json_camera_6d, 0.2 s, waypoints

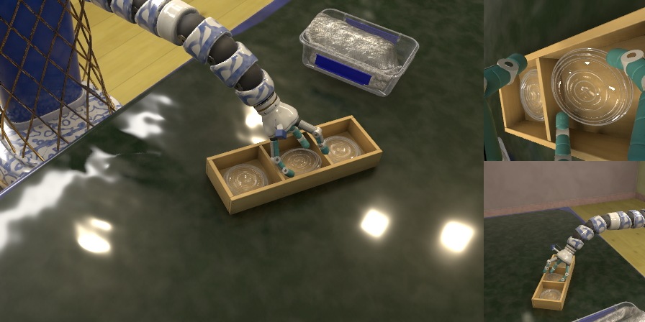R 153 -15 1486, 59 72 36, -70 24 67, 97, tips 0 -53 147, 52 27 147, -51 26 147. Camera 1951, 8 -68 -73
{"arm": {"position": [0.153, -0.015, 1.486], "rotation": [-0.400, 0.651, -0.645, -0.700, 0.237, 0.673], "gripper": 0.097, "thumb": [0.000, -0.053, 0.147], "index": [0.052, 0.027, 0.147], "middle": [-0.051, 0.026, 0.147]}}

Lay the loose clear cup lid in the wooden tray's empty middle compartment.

{"arm": {"position": [0.155, -0.014, 1.485], "rotation": [-0.399, 0.650, -0.646, -0.700, 0.239, 0.673], "gripper": 0.100, "thumb": [0.000, -0.060, 0.147], "index": [0.052, 0.030, 0.147], "middle": [-0.052, 0.030, 0.147]}}
